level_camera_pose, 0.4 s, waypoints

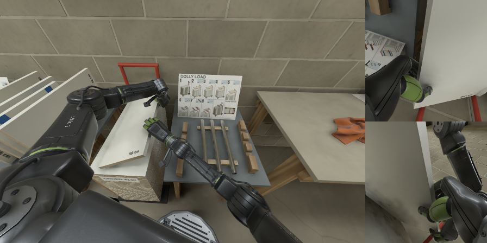R -177 479 423, -57 39 73, -54 -84 3, 13, tips 18 34 124, 22 62 125, 3 62 124, -12 62 121, -27 60 110. L -170 478 649, -57 41 71, -55 -84 4, 13, tips 12 -33 124, 21 -60 126, 6 -61 126, -13 -62 122, -28 -55 109. Base. Head 21 46. Camera 632, 0 72 69, 100 0 0
R456620356443539573446416503013t500500500i500500500m500500500r500500500l500500500 L457620412443541571445416504013t500500500i500500500m500500500r500500500l500500500 B500500500 E500500

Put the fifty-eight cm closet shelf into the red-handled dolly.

R455621356444539573446416503000t500501499i500499500m500501500r500501500l500501500 L458619412444541571444417504000t502474490i499519493m498516492r501511495l500499500
